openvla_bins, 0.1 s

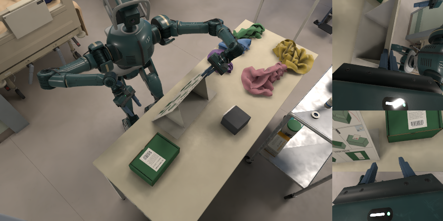R -162 -7 1264, 49 68 54, -51 73 -45, 60. L 205 -189 1296, -67 54 51, -68 -72 -13, 3. Base. Camera 1248, 0 -53 -85

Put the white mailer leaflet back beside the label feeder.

128 128 128 128 128 128 140 128 129 129 128 129 129 2 128 128 128
